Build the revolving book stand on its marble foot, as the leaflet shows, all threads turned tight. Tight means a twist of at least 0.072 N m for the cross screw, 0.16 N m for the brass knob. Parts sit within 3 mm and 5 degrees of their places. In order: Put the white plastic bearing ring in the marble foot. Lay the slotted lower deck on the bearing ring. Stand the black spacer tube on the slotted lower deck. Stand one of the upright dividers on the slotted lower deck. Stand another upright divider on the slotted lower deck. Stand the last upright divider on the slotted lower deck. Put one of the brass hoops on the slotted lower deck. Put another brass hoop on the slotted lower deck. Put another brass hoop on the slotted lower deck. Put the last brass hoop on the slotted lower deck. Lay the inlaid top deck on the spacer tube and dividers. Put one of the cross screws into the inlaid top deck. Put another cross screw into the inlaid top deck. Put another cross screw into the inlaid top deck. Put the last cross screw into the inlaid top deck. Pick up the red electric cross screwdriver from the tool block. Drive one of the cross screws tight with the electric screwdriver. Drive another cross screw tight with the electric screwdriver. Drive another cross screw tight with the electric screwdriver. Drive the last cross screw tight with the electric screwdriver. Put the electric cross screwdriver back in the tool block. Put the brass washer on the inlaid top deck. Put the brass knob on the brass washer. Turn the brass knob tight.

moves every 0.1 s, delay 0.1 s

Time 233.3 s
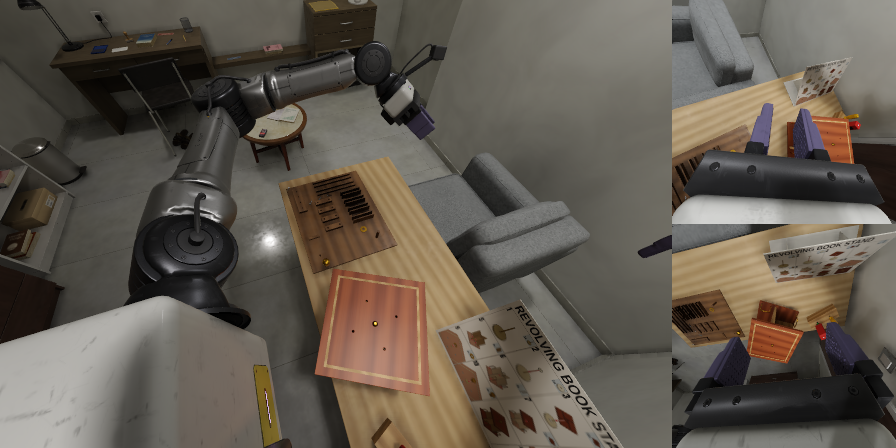C557 R612575271500600500532500405094e575543199 L554588366573557464474475407028e441579371 E571558

R500523500e501521499 L500523500e499519500
R500520500e500520500 L500520500e500519500
R500519500e500520500 L500518500e500520500
R499519500e500519500 L500519500e500519500
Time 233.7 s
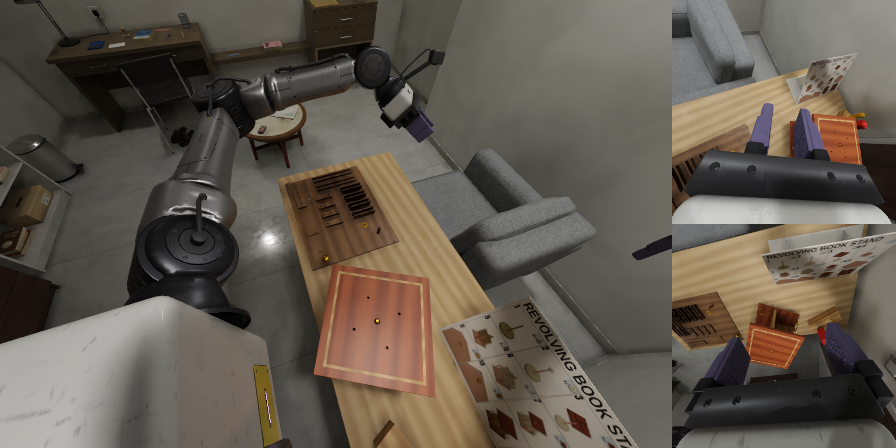C558 R609575269500600500533500406094e573542197 L551588364574557464474475407028e437578368 E571558

R499520500e500520500 L500521500e500520500
R500520500e500520500 L500520500e500520500
R500520500e500520500 L500520500e500520500
R500521500e500520500 L500520500e500520500
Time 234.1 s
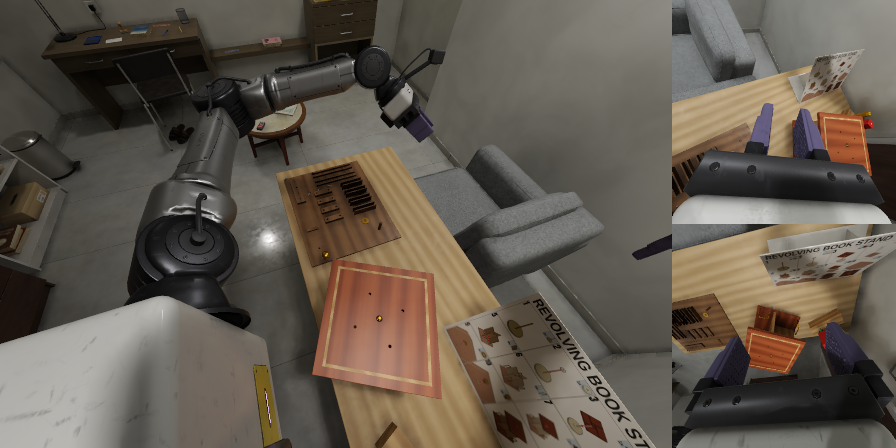C559 R612577272500600500533500405094e576544199 L554590366574557464474475407028e441580371 E571558

R500520500e500520500 L500520500e500520500
R500519500e500520500 L500519500e500520500
R500519500e500520500 L500519500e500520500
R500519500e500520500 L500519500e500520500
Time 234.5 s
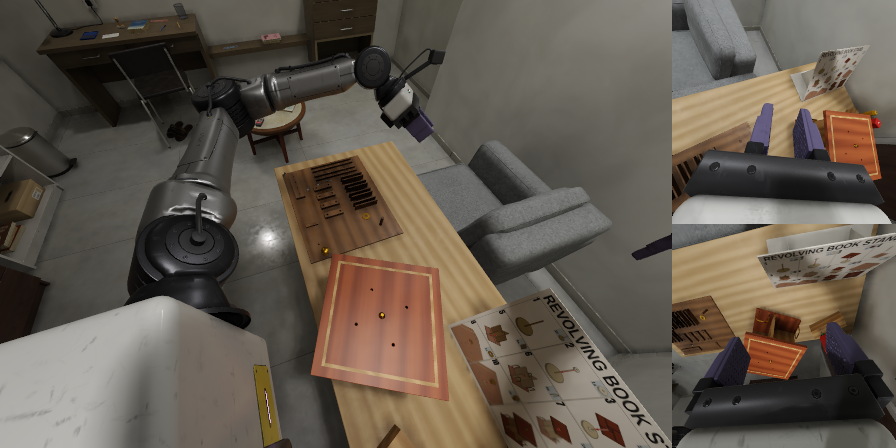C558 R609575271500600500533500406094e573543198 L551589365574557464474475407028e438579369 E571558

R500519500e500519500 L500519500e500519500
R500519500e500519500 L500519500e500519500
R500520500e500519500 L500519500e500519500
R500520500e500519500 L500520500e500519500
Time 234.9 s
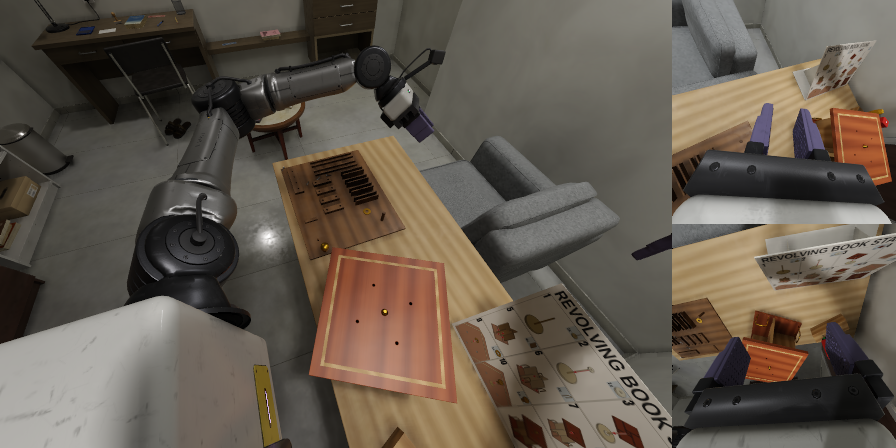C558 R610576271500600500532500405094e574543198 L552589365573557463473475407028e439579370 E571558

R500519500e500519500 L500520500e500519500
R500519500e500519500 L500519500e500519500
R500519500e500519500 L500519500e500519500
R500519500e500519500 L500519500e500519500
